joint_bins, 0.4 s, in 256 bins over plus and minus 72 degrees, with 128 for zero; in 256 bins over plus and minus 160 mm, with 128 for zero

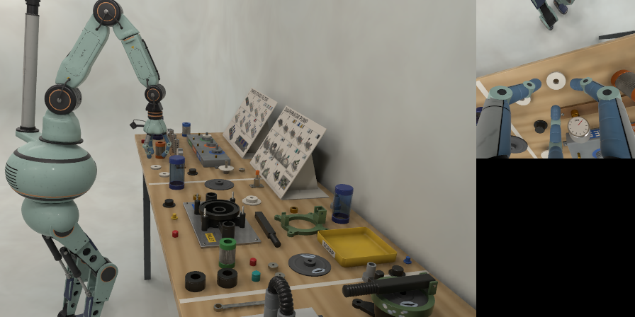R joints 38 17 133 10 25 -63, 256 -217 65, -1 0 -100, 96 27 -1, 54, tips 0 -35 147, 30 17 147, -30 17 147. Torso joints 289. Base. Camera -811 -1753 641, 68 67 -30, 71 -70 5

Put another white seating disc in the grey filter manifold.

127 138 127 132 118 124 96 128 128 128 128 128 128 128 128 128 128 128 128 128
